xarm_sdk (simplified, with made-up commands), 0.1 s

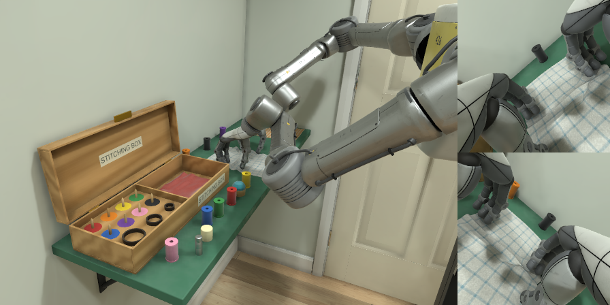R 582 -320 21, 2 1 -100, 100 3 2, 33, tips 15 26 134, 25 75 135, 6 76 136, -11 76 131. L 604 -185 22, 1 -1 -100, -97 24 -1, 47, tips 13 -18 134, 25 -81 136, 7 -82 135, -11 -83 131. Base. Camera 296 808 498, 29 -87 -39, -95 -32 3
right.set_servo_cartesian([581.8, -320.1, 20.8, 179.0, -0.7, 91.7])
right.set_gripper_position(271)
right.move_thumb(14.5, 26.1, 134.2)
right.move_index(24.7, 75.3, 135.3)
right.move_middle(6.5, 75.5, 135.5)
right.move_ring(-11.2, 76.2, 131.4)
left.set_servo_cartesian([604.3, -185.1, 21.6, -179.6, -0.4, -104.0])
left.set_gripper_position(386)
left.move_thumb(13.3, -18.4, 133.7)
left.move_index(24.7, -81.5, 135.8)
left.move_middle(6.6, -81.9, 135.3)
left.move_ring(-11.4, -83.0, 131.3)
base.move(0.0, 0.0, 0.0)

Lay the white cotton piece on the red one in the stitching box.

right.set_servo_cartesian([581.9, -320.4, 13.7, 179.0, -0.7, 91.7])
right.set_gripper_position(275)
right.move_thumb(14.2, 25.9, 134.2)
right.move_index(24.7, 75.7, 135.3)
right.move_middle(6.4, 75.8, 135.5)
right.move_ring(-11.1, 76.3, 131.4)
left.set_servo_cartesian([604.5, -185.5, 15.5, -179.6, -0.5, -104.0])
left.set_gripper_position(378)
left.move_thumb(13.4, -19.9, 133.7)
left.move_index(24.7, -82.5, 135.6)
left.move_middle(6.6, -82.1, 135.3)
left.move_ring(-11.5, -82.8, 131.3)
base.move(0.0, 0.1, 0.0)
